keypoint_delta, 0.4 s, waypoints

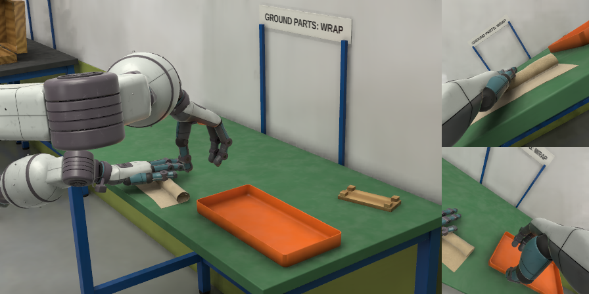R -68 580 1514, 0 100 0, 84 0 55, 54, tips 21 21 154, 34 95 154, 9 95 155. L -214 780 1737, 41 88 24, -74 47 -48, 34, tips 72 -129 90, 38 -177 119, 6 -189 125. Base. Camera 1536, -1 34 94, 100 4 0

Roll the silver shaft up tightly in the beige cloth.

R500500500505501503497501498t500500500i500500500m500499499 L434511456492503500500500504t501502503i500500500 B500500500
